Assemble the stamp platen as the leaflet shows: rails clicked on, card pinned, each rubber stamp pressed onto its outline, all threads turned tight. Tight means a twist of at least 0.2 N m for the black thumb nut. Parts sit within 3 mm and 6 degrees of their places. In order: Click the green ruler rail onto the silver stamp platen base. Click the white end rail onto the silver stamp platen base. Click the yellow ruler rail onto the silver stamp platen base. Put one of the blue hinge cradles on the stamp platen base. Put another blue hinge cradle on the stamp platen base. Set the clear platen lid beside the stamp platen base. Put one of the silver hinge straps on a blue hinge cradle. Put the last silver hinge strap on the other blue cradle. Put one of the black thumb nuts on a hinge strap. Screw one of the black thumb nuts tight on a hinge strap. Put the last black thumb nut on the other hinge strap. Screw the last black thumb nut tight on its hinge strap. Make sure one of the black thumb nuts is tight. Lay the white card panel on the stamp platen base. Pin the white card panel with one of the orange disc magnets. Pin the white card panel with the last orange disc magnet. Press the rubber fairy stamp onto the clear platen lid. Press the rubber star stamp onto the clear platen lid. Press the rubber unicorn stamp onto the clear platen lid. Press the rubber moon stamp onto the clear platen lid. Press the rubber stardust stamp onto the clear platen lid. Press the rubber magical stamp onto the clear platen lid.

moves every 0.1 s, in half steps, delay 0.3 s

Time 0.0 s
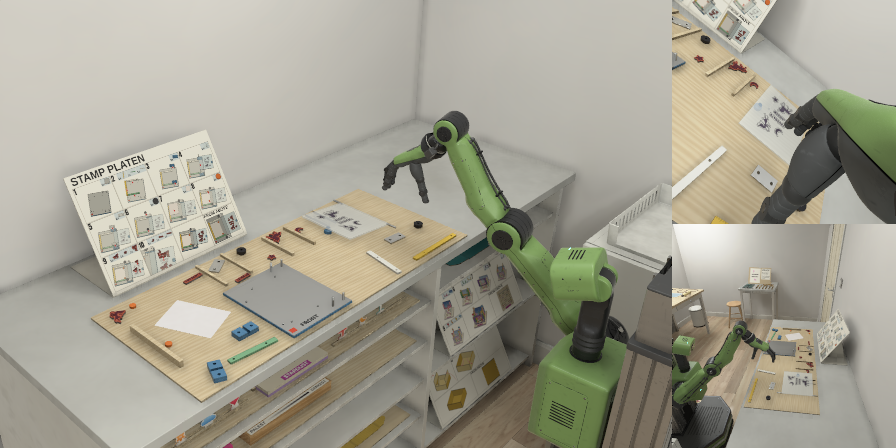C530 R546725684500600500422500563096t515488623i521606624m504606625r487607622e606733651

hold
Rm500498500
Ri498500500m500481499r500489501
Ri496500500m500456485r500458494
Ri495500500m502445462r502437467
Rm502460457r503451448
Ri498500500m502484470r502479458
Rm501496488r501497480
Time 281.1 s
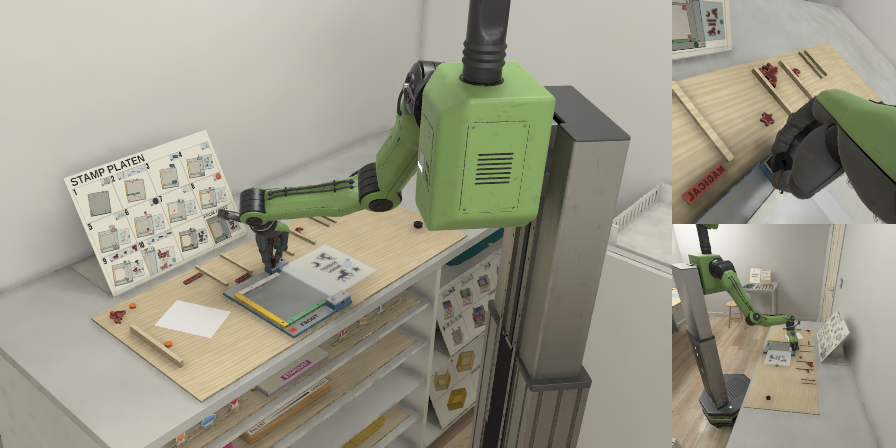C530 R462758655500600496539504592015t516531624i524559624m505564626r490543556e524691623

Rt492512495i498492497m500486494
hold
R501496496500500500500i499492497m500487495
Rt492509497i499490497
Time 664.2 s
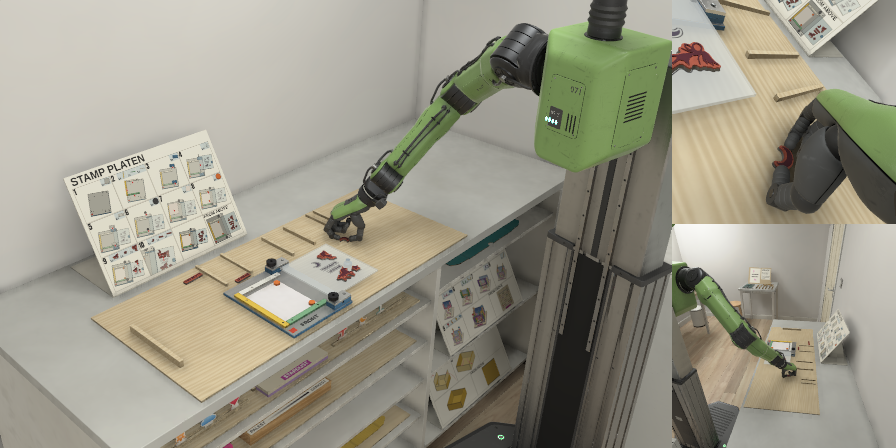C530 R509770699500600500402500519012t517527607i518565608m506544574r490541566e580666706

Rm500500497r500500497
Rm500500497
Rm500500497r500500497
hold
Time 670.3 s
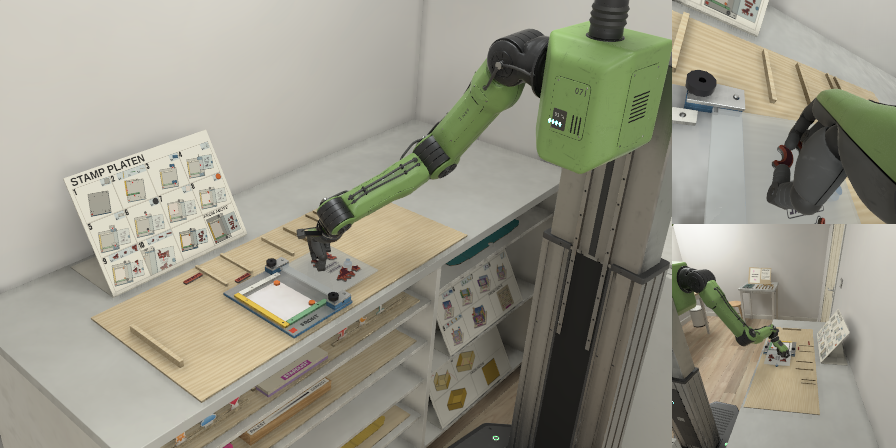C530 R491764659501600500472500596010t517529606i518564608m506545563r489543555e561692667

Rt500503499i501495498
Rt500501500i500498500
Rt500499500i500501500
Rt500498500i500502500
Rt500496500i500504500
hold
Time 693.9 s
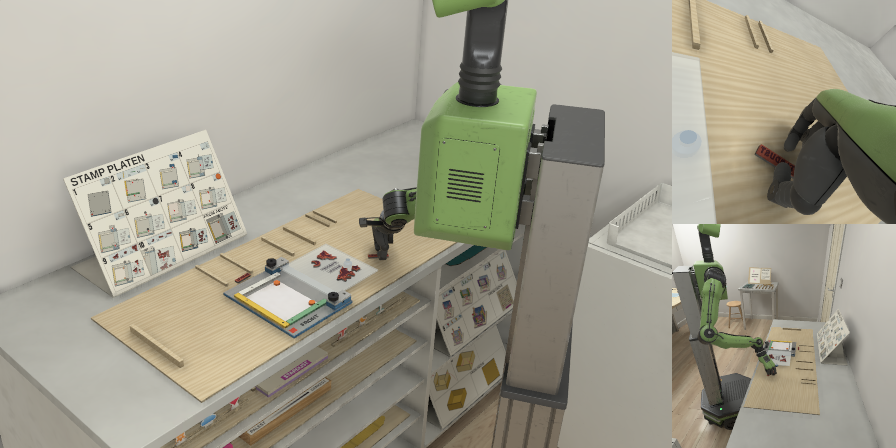C530 R531766678500600502487498599008t518531606i518564608m506544567r490541560e602689637

hold
Rr500500501
hold
R499496498
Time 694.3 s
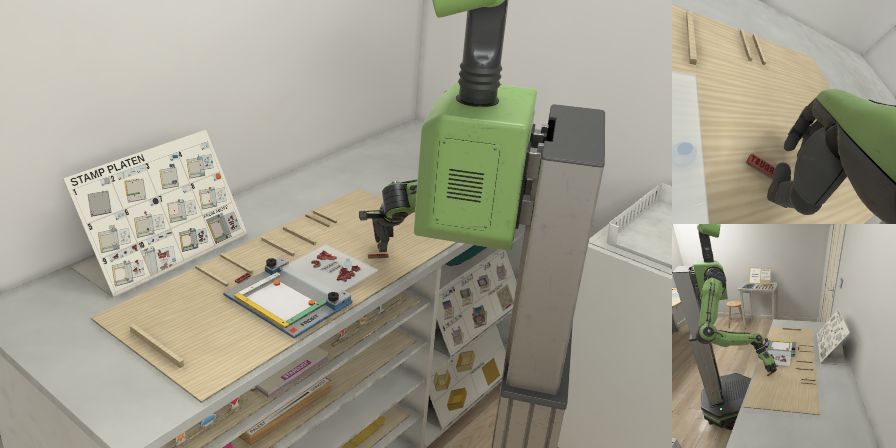C530 R531761678501600504487496599008t518531606i518564608m506544574r490540566e603687639

R499484498m500500501e500484500
R500468500e500468500
R500454500e501456502
R500446500e502450506
R501446502e502450506
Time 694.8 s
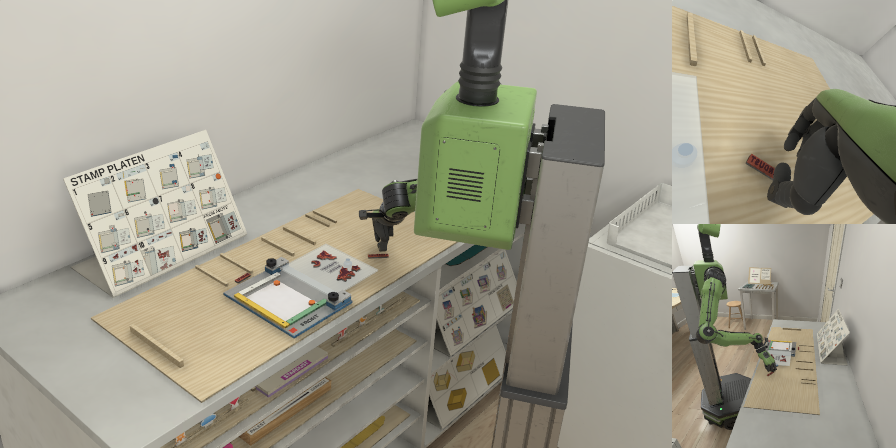C530 R531759678501600504487496599008t518531606i518564608m506544574r490540566e603684639

R501452502e501452504
R500454500e501454502
R500456500e500456500
R500466500e498462494
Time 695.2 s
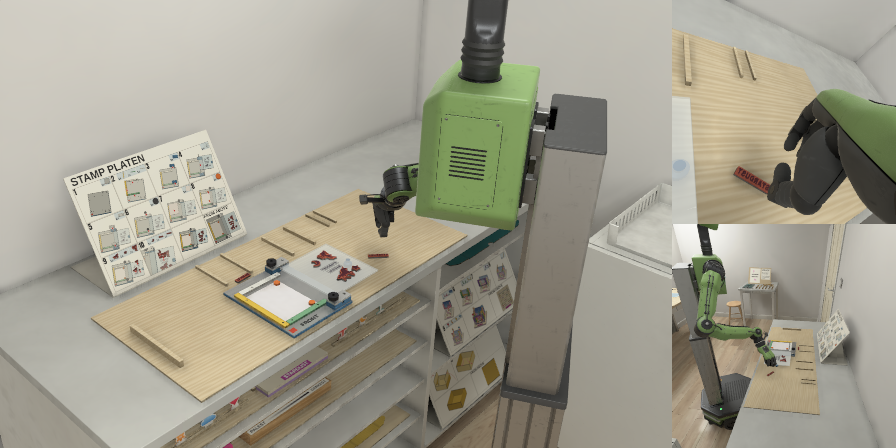C530 R531748678501600505487495599008t518531606i518564608m506544574r490540566e603673640

R500482500e498478494
R500494500
hold
hold
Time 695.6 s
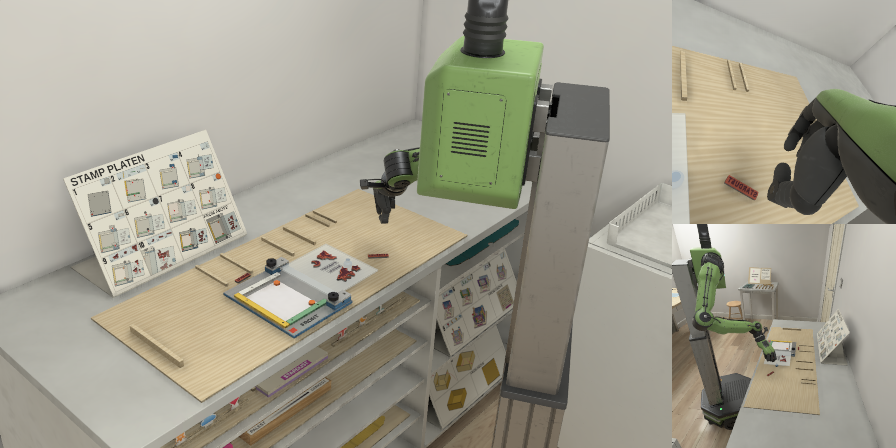C530 R531740678501600504487496599008t518531606i518564608m506544574r490540566e603665639

hold
R502502506501510502500t499494501i499505500
R504508513499522504500t499487501i498513500
R505514519499534504500t497485506i497518506
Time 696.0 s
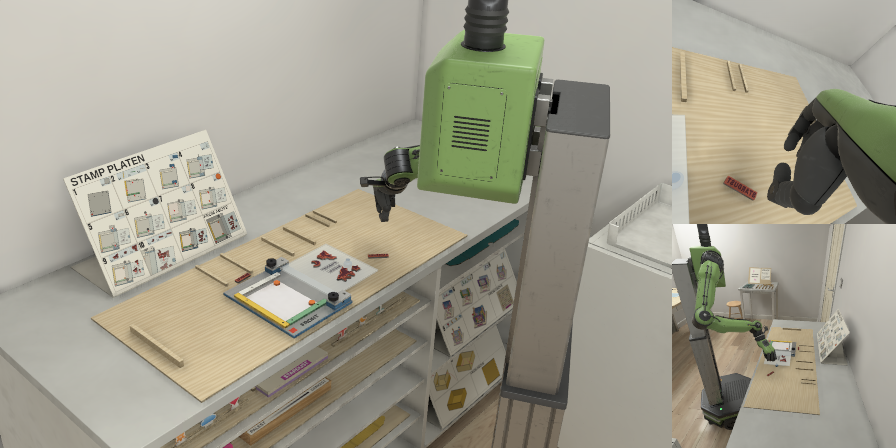C530 R531740678501600504487496599008t518531606i518564608m506544574r490540566e603665639

R506516521500540506500t497486506
R505518519500546506500t498492504
R504520515500550506500t499496502
R503522512500552506500
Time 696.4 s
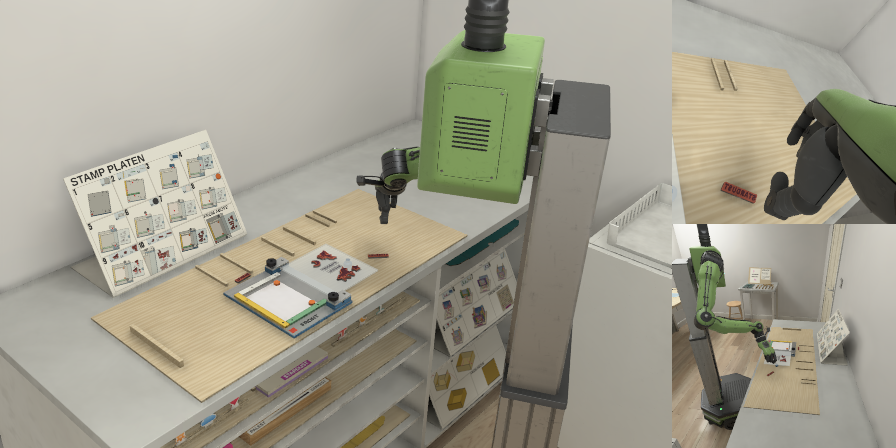C530 R532742682498600504510496599032t515515611i515581613m506544575r490540566e599670637

R502522506500552506500t501500501
R500522500499552504500t501500500
R498522494499550502500
R494520487499550502500
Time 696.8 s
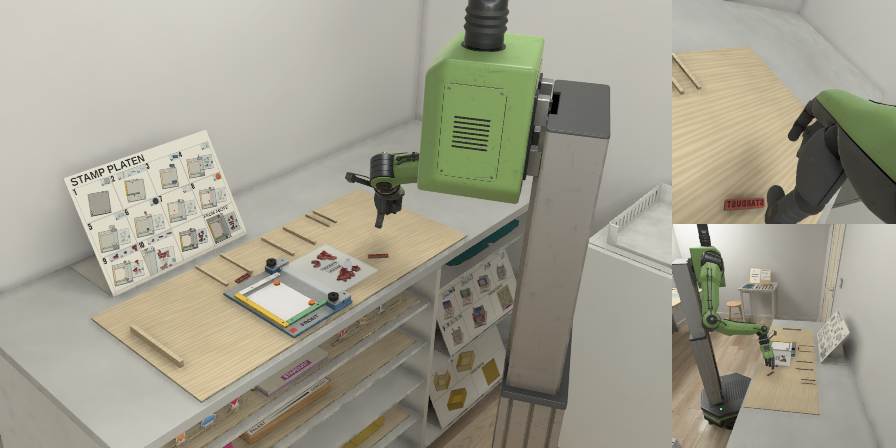C530 R533747684494600504547499588037t514511613i515583614m506544575r490540566e590676634

R493520481499552502500
R489518476498552501500
R483516469498550499500
R480512464499548496500
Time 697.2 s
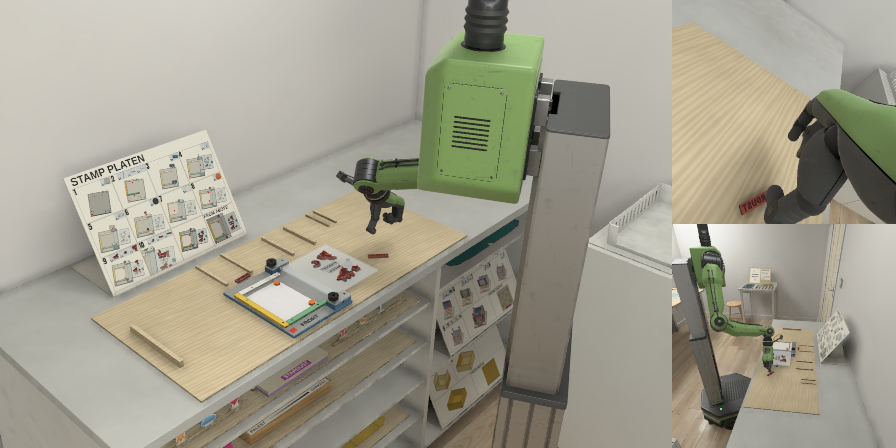C530 R532752683494600505574501567037t515511613i515583614m506544575r490540566e578682631

R479508460498546494500
R479506462498538494500
R482502472498528494500
R491500484499514496500
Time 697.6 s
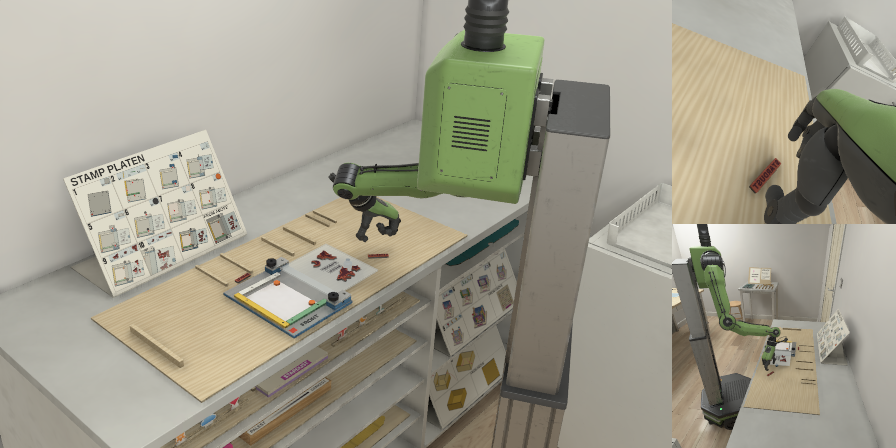C530 R528755675498600506595500531037t515511613i515583614m506544575r490540566e565685627

R498500494499504498500
hold
hold
R498500501 B500500498
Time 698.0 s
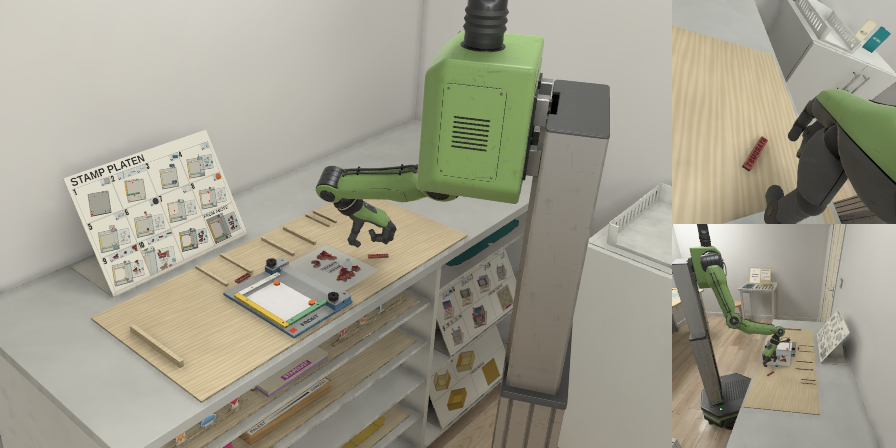C530 R526755670502600506598497519037t515511613i515583614m506544575r490540566e559685626

B500500491
B500500482
B500500479
B500500487
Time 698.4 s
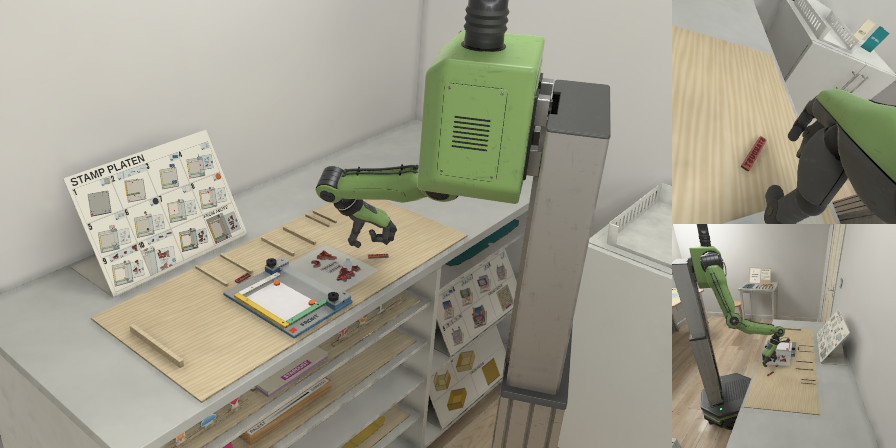C530 R526756671502600505598497518037t515511613i515583614m506544575r490540566e559685626

hold
hold
hold
hold
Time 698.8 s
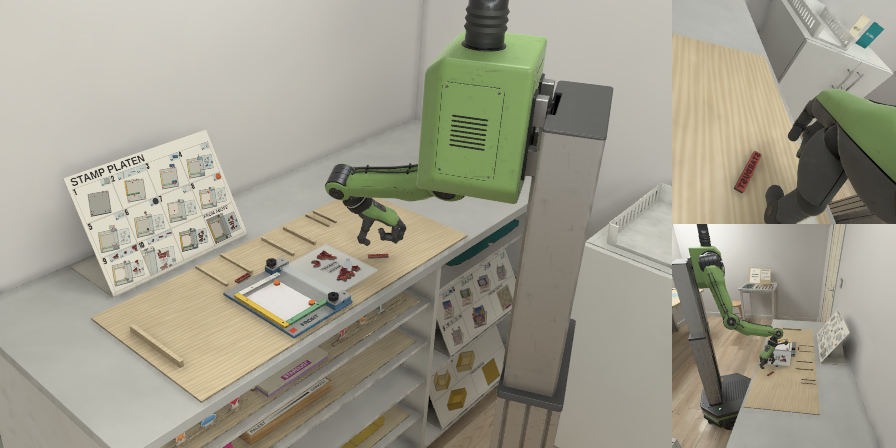C530 R532756673502600505599498514037t515511613i515583614m506544575r490540566e563685627

hold
R498516509498502501500
R495532518
R493540521497504503500
